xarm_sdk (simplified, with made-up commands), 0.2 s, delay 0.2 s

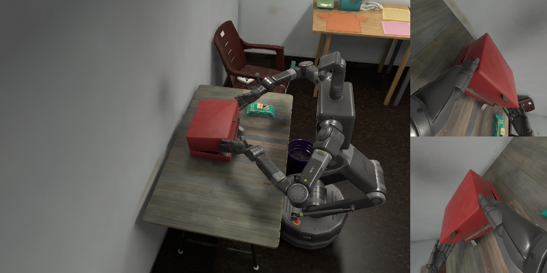R 520 -140 917, 19 97 -13, 82 -23 -52, 30, tips 55 104 74, 26 143 97, 4 153 102, -18 145 98, -40 123 85. L 520 136 916, 20 -97 -14, -82 -24 51, 30, tips 56 -104 75, 27 -144 97, 4 -153 102, -18 -145 97, -39 -121 88. Base. Camera 315 1461 2257, 20 -68 -71, -97 -24 -4
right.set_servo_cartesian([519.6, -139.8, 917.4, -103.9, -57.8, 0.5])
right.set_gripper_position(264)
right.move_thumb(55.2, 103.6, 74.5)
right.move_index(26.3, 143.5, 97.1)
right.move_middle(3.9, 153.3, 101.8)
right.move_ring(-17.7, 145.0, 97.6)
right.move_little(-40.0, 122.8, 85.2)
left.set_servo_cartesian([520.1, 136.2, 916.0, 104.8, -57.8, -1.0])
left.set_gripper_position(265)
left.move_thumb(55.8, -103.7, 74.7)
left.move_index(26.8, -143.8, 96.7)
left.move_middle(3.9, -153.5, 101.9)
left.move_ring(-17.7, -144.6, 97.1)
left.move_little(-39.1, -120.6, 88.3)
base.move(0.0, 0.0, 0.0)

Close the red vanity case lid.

right.set_servo_cartesian([515.3, -134.4, 908.2, -102.8, -57.6, 0.7])
right.set_gripper_position(132)
right.move_index(27.1, 142.7, 97.2)
right.move_middle(5.3, 143.1, 112.0)
right.move_ring(-17.7, 144.2, 97.3)
right.move_little(-40.2, 122.8, 84.9)
left.set_servo_cartesian([515.7, 131.2, 906.7, 102.9, -57.5, -0.8])
left.set_gripper_position(129)
left.move_thumb(55.0, -103.6, 75.0)
left.move_index(27.1, -143.6, 95.9)
left.move_middle(4.5, -144.6, 110.9)
left.move_ring(-17.7, -145.4, 97.3)
left.move_little(-39.6, -122.9, 84.9)
base.move(0.0, 0.2, 0.0)
